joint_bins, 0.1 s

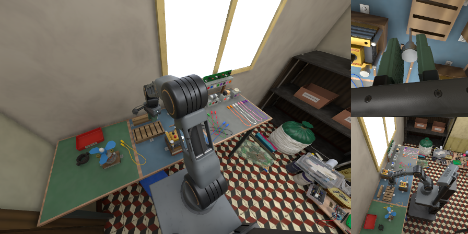R joints -5 25 101 9 57 -112, 508 66 215, -5 13 -99, 93 37 0, 20. Torso joints 517. Base. Camera 12 134 763, 61 -27 -75, -41 -91 0

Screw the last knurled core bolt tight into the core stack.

131 122 136 127 129 101 45 128 128 128 128
